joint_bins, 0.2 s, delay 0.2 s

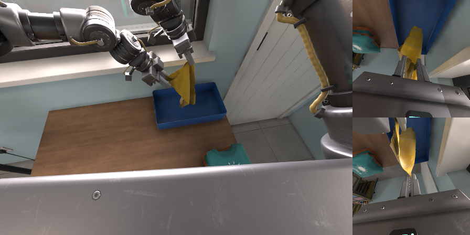R joints 123 -16 -133 78 -74 37 71, 551 -82 362, 5 -42 -91, 99 12 0, 2. L joints 98 24 -108 103 -38 6 -101, 530 8 277, 7 -58 -81, 100 -2 9, 26. Torso joints 807. Base. Camera 115 -4 724, 48 -3 -88, -6 -100 0

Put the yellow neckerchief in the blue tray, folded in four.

128 128 128 128 128 128 128 0 127 127 128 126 129 128 127 60 128 128 128 128
